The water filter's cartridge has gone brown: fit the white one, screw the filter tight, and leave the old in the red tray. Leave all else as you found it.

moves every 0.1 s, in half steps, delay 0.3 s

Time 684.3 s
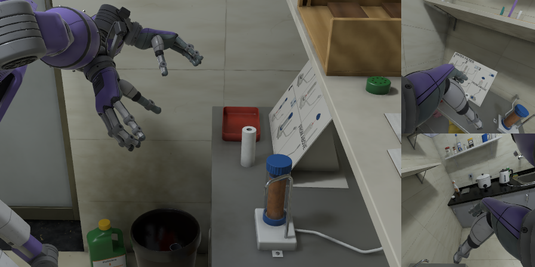C529 R470629497575564485479501402096t515488623i521606624m504606625r487607622e421573465 L483639596557561444427506432096t515512623i521394624m504394625r487393622e410658659

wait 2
Ri501500500r500489501
Ri502500500m501500500r500458494
Ri502500500m502500500r502437467
Rm502500500r503451448
Rr502480458
Rr501497480
Rr500499493
Rr500500495
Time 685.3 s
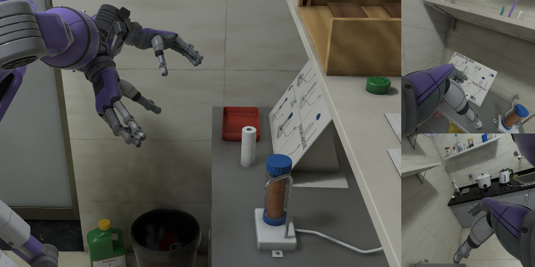C529 R470629497575564485479501402096t515488623i523605624m506606625r489542589e421573465 L483639596557561444427506432096t515512623i521394624m504394625r487393622e410658659

hold
Li501500500r500511501
Li502500500m501500500r500542494
Li502500500m502500500r502563467
Lr503549448
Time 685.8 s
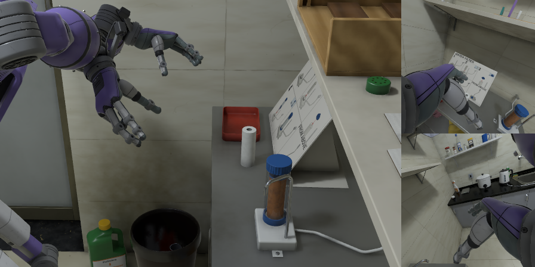C529 R470629497575564485479501402096t515488623i523606624m506606625r490540566e421573465 L483639596557561444427506432096t515512623i521394624m504394625r487393622e410658659

Lr502522457
Lr501503478
Lr500500492
Li500502501
L494484520504508500500t500494501i500508501m500506500
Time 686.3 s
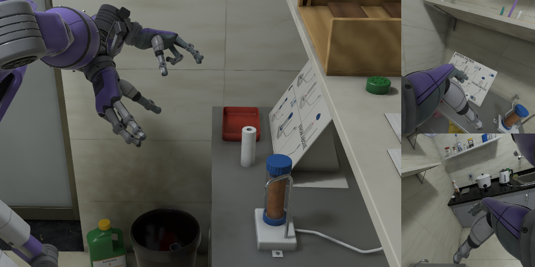C529 R470629497575564485479501402096t515488623i523606624m506606625r490540566e421573465 L483639596557561444427506432096t515512623i523394624m506394625r490460574e410658659

L483458551508522503500t500489501m500511500
L473444572510532503500t500492501m500505500
L467446579510536503500t500496500i501503500m500505500
L463460577512534501500t500496501
L459470577512534501500t500491501i500505501m500505500r500499498
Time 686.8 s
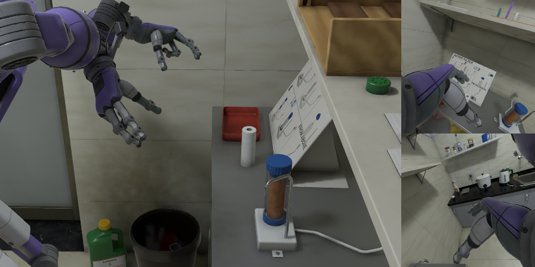C529 R470629497575564485479502402096t515488623i523606624m506606625r490540566e421573465 L481635600552563442422507438090t515506624i523402626m506400625r490460566e407654664

L453484572510534499500t500501500i500501500m500501500r500499500
L447494569510534497500t500503500i500499500
L442504563513534493500t500504499r500500501e401476527
L435512556515532491500e417512506
L429522552517530490500e437552486
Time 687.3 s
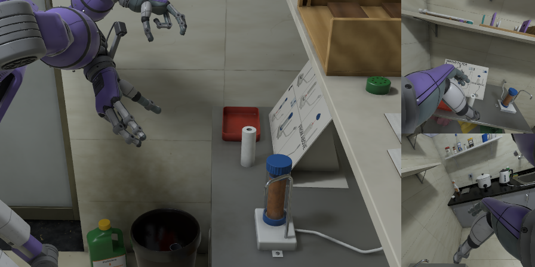C529 R470629497575564485479502402096t515488623i523606624m506606625r490540566e421573465 L470625621531570436406512467076t515497625i524407626m506406625r490460565e385642682

L423530549517528488500
L417538547519528486500
L416540540521526486500
L414544538524524484500
L414546536524522484500
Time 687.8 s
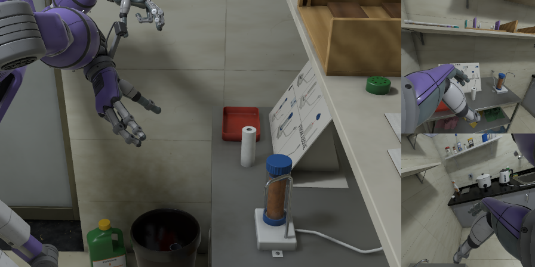C529 R470629497575564485479502402096t515488623i523606624m506606625r490540566e421573465 L451629637521576439403524497081t515501624i524405626m506405625r490459566e364649682

L414548536524520484500
L414548536524518482500
L439536525519512488500
L471520511
L494506501
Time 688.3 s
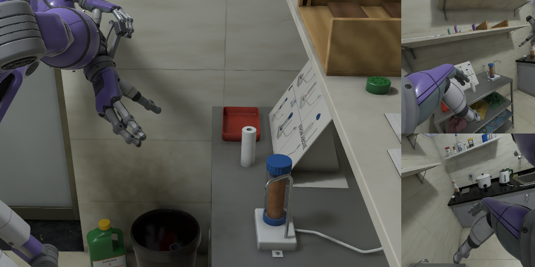C529 R470629497575564485479502402096t515488623i523606624m506606625r490540566e421573465 L428641648524584451411538523081t515501624i524405626m506405625r490459566e351668668

L500502500500502502500
hold
hold
hold
hold
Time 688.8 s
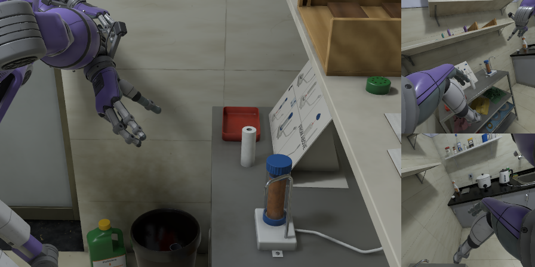C529 R470629497575564485479501402096t515488623i523606624m506606625r490540566e421573465 L420645652526586457415541531081t515501624i524405626m506405625r490459566e348672662

hold
R498504498504502500500
R495510493508506503500e493498493
R491516491514508503500e485498489
R487522489522512506500e480500482
R483528488528516507500e476504478
R479532490533520507500e470504475
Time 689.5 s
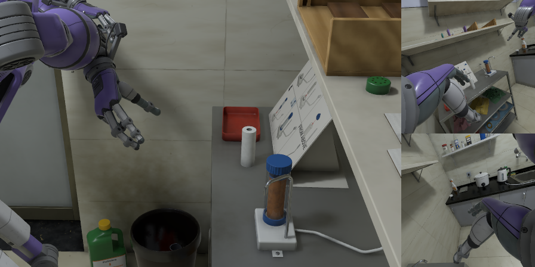C529 R469630496574565485476505403096t515488623i523606624m506606625r490540566e421573464 L420645652526587457414541531081t515501624i524405626m506405625r490459566e348672662

R472538493541522510500e463508470
R468540501549526511500e459512466
R467542511557532509500e459520466
R468544525563536510500e457524464
R466540541573540511500e455532464
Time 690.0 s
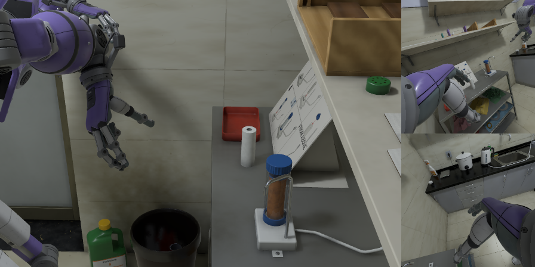C529 R463639494568573495459533415096t515488623i523606624m506606625r490540566e413574458 L420645652526586457415541531081t515501624i524405626m506405625r490459566e348672662

R469528557581544512500e455540464
R475514572585548514500e459546462
R484498585591552516500e463554464
R495478596599554519500e467564467
R505454599600554523500e477572470
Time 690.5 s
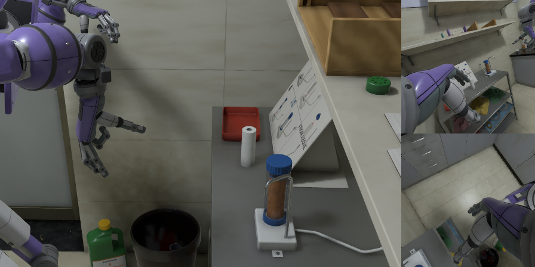C529 R454649506564574520431567472096t515488623i523606624m506606625r490540566e401581449 L420645652526586457415541531081t515501624i524405626m506405625r490459566e348672662

R515432598604556530500e486576475
R528412591609556536500e494580479
R541398576609552542500e507582487
R551388559608548550500e521584492
R558394542605544560500e534578503
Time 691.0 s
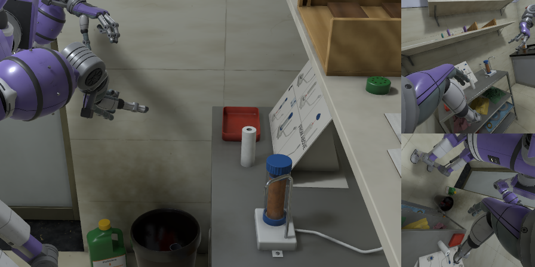C529 R455637533568556547430531564096t515488623i523606624m506606625r490540566e394597441 L420645652526586457414541531081t515501624i524405626m506405625r490459566e348672662

R565402532600540568500e545570510
R572424525592534573500e556562519
R574442525585528578500e566552526
R574468529574524585500e573540533
R567494538560518586500e577526539
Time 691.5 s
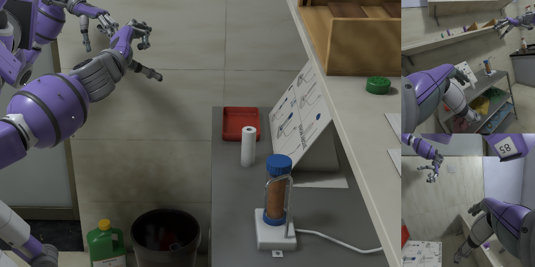C529 R470609546567540563477431568096t515488623i523606624m506606625r490540566e400617440 L420645652526587457414541531081t515501624i524405626m506405625r490459566e348672662

R558518550548516587500e578512543
R545538558536516588500e576496547
R528558561522518584500e570484547
R512570561508518583500e568470550
R497580554495520576500e562460550
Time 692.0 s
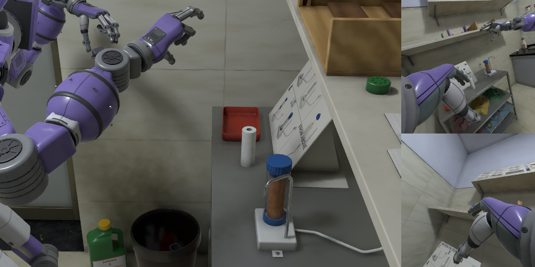C529 R487607556546546576555418516096t515488623i523606624m506606625r490540566e420625449 L420645652526587457414541531081t515501624i524405626m506405625r490459566e348672662

R484582541486522569500e553450551
R476584524476526562500e546444548
R469580507469528555500e539436552
R469570491464528545500e532438549
R468558475460530538500e524438544
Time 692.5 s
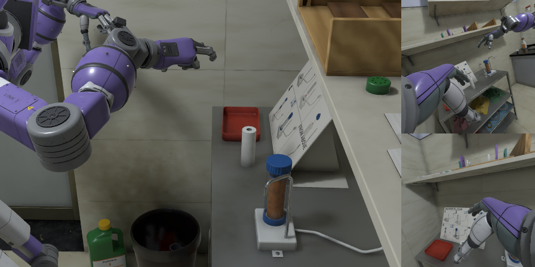C529 R487628570519569570597475499096t515488623i523606624m506606625r490540566e437617462 L420645652526587457414541531081t515501624i524405626m506405625r490459566e348672662

R469548461459532530500e518442544
R472536453460530522500e512442539
R475526447460530518500e507444537 Le498500500
R479514448463528513500e503448534
R481506450465524509500e499452530
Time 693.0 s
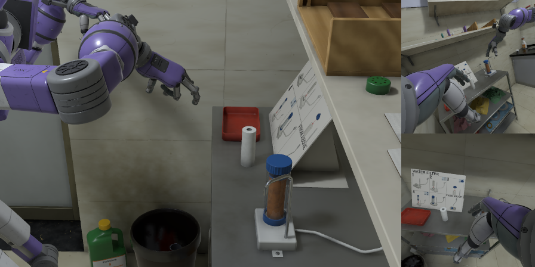C529 R477646563505592539596507472096t515488623i523606624m506606625r490540566e444601475 L420645652526587457414541531081t515501624i524405626m506405625r490459566e348672662

R484498454469520507500e498460526
R487496463475518506500e498470520
R491496471482514502500e499480516
R494496479486510501500e499484512
R497496490492506501500
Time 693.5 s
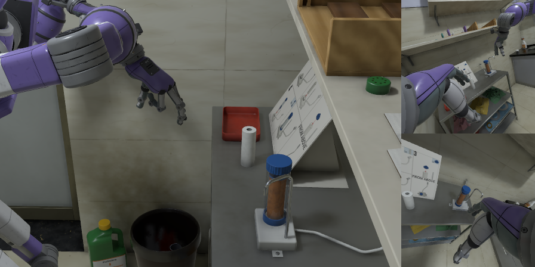C529 R472649548501600508586504449096t515488623i523606624m506606625r490540566e445588482 L420645652526586457414541531081t515501624i524405626m506405625r490459566e348672662

R498498498
hold
hold
hold
B503500499
B513499496
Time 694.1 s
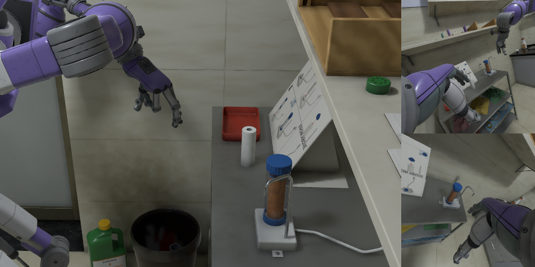C529 R471648544500600500582500443096t515488623i523606624m506606625r490540566e444585485 L420645652526587457414541531081t515501624i524405626m506405625r490459566e348672662

B526497491
B540495487
B550494484
L506502498 B558493481
B561492480
B561492480
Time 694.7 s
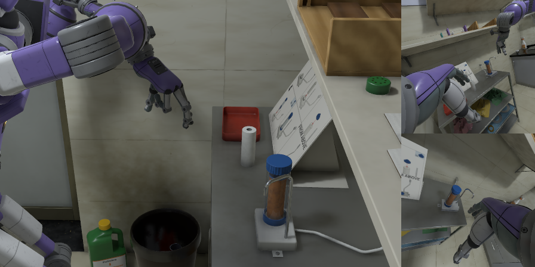C529 R479648542500600500581500441096t515488623i523606624m506606625r490540566e453585483 L432645651525586456415542533081t515501624i524405626m506405625r490459566e360672663

R502502498 B557493481
B551493483
B543494486
B530496490
B517498494
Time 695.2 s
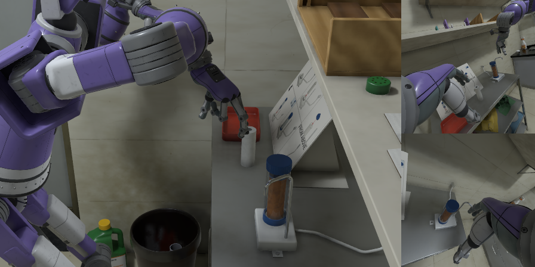C529 R511648533500600500576500435096t515488623i523606624m506606625r490540566e479585477 L472646645521587455418541539081t515501624i524405626m506405625r490459566e400672663

hold
hold
R496498500
hold
hold
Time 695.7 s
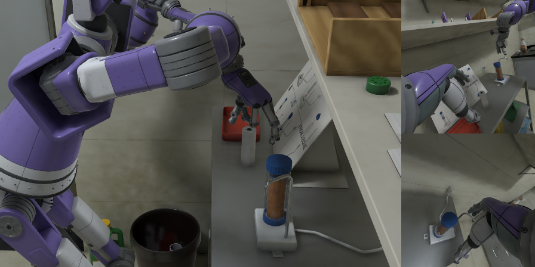C529 R525648528500600500574500433096t515488623i523606624m506606625r490540566e491585473 L489646641520587454419541542081t515501624i524405626m506405625r490459566e418672661

hold
hold
E501500
E512503
E530508
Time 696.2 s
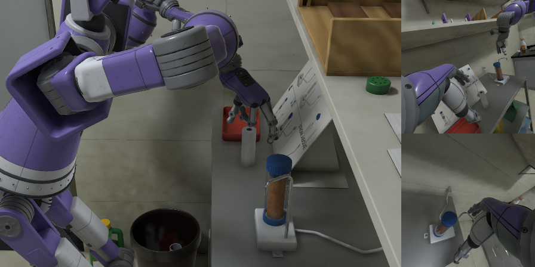C529 R524648528500600500574500433096t515488623i523606624m506606625r490540566e490585473 L488646642520587454419541542081t515501624i524405626m506405625r490459566e417672661

E541511
E535510
hold
hold
hold
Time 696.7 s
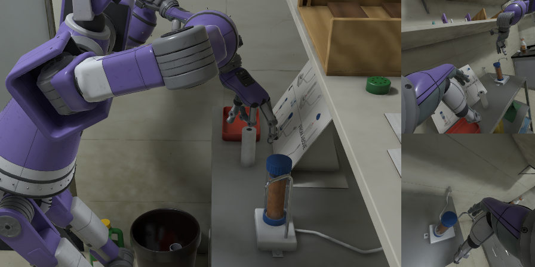C529 R524648528500600500574500433096t515488623i523606624m506606625r490540566e490585473 L488645642520587454419541542081t515501624i524405626m506405625r490459566e417672661

hold
hold
hold
R533522498t500502500i500495501m500498500
R567542499t500507501i500492501m500493500
R581552499t500509501i500493501m500489500
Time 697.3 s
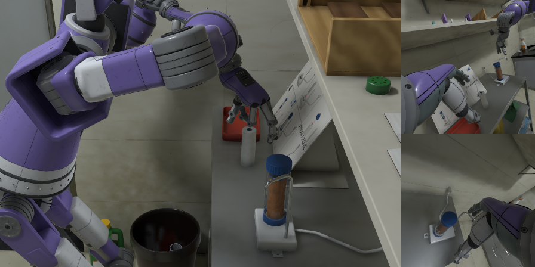C529 R524648528500600500574500433096t515488623i523606624m506606625r490540566e490585473 L488645642520586454419541542081t515501624i524405626m506405625r490459566e417672661

R575548498t500507501i500495500m500495500e521526521
R545530498t500503501i500499500m501500500e512514514
Rt500506501i500497500m500498500r500500499
Rt500501500i501499500r500500501
Rt500503500i500498500m500498500r501500500
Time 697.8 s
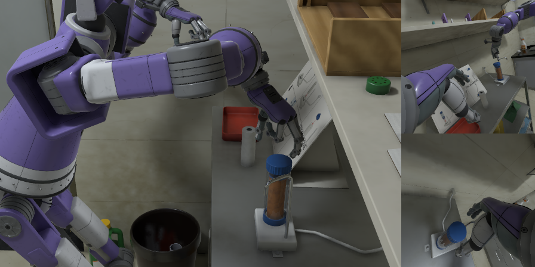C529 R540659528499600500574501433085t515497624i523596626m506597625r490540566e495591476 L488645642520587454419541542081t515501624i524405626m506405625r490459566e417672661

Rt500509501i500495501m500495500r500500498
Rt500498500i500501500m500499500r499500500
Rt500496499m500501500r500500501
hold
Rm500501500
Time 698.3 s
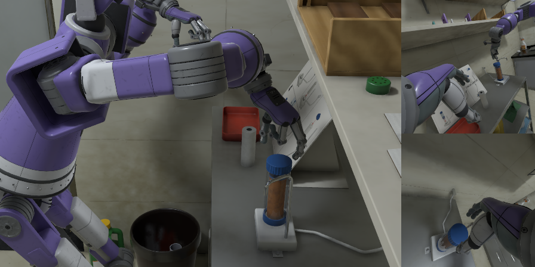C529 R541659528500600500574500433074t515504626i523592626m506593625r490540565e496592477 L488645642520587454419541542081t515501624i524405626m506405625r490459566e417672661

hold
R502504500t500503500i500498500m500497500
R502526500i500499500m500498500
R502548500t500514501i500494501m500494500r500500498
R502554500t500502500i500497500m500498500r499500500
R502544500t500508500i500496500m500495500r500500499
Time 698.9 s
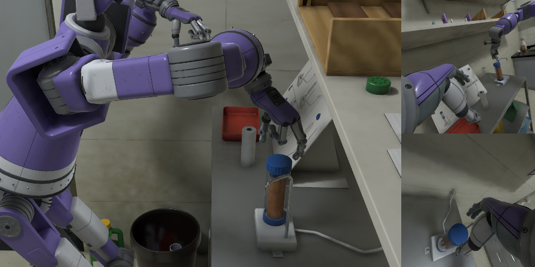C529 R541659528500600500574500433081t515499624i524595626m506595625r490540566e496592477 L488645642520586454419541542081t515501624i524405626m506405625r490459566e417672661

R500526500t500495499i500500499m500501500r500500501
Rm500501500
Rt500495500
hold
hold
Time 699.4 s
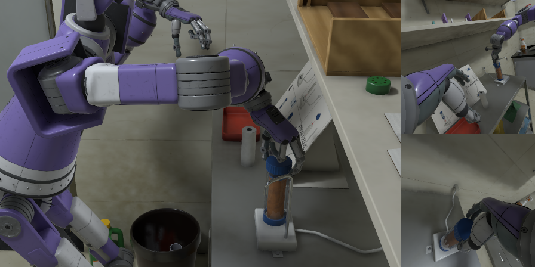C529 R542670528500600500574500433067t515508625i524589626m506589625r490540565e498598478 L488645642520587454419541542081t515501624i524405626m506405625r490459566e417672661

hold
Rt500502500i500496500m500497500
R500500500500498500500t500508500i500491500m500492500
R500500500500496500500t500511500i500487500m500488500
R500500500500494500500t500511500i500489500m500488500
R500500500500492500500t500509500i500495500m500495500
R500500500500484500500t500503500i500498500
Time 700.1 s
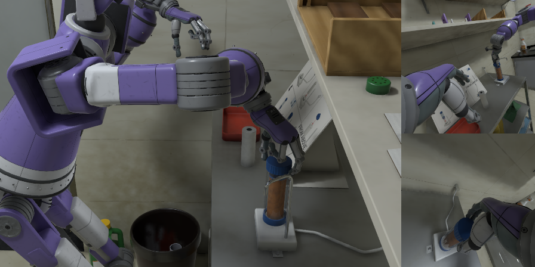C529 R541670528500600500575500433062t515508625i524584625m506585625r490540566e498598477 L488645642520586454419541542081t515501624i524405626m506405625r490459566e417672661

R500500500500452500500t500515498i499493499m500493498r500500498e478492465
R500500500500418500500t500526495i499487498m500488496r500500497
R498500498500402500500t499530494i499485498m500486496r500500497e450502423
R498500498500396500500t495531493i499483497m500484496r500500497
R500500500500400500500t492530493r500500497
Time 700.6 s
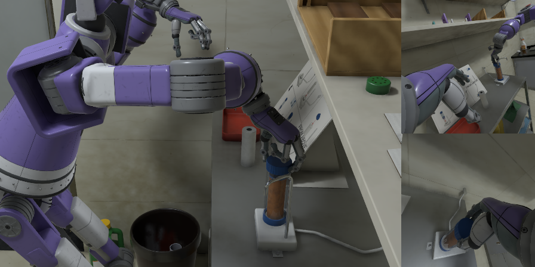C529 R542670528500600500589500455052t519512625i523579625m506579625r490540565e496597473 L488646642520586454419541542081t515501624i524405626m506405625r490459566e417672661

R498500498500404500500r500500497e456502454 Le500502500
R499500496502416500500m501484496r500500497e469486476
R501500494502426500500
R503500494500432500500t497527494i498485498m500485496r500501497
R503500494500434500500t498526495i498486498e501530490
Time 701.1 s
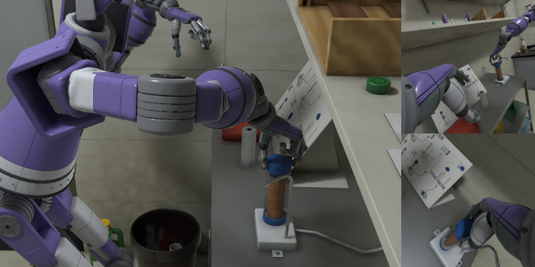C529 R541670528500600499590501543050t516514625i524578625m506579625r490540560e483599457 L488646642520586454419541542081t515501624i524405626m506405625r490459566e417672661

R503500494502434500500t498525495
R503500494502432500500t497525495i498487498m500486497r500501499
R505500495500424500500t497524495
R504500497498412500500r500501499
R504500497500404502500r500501499e550532551
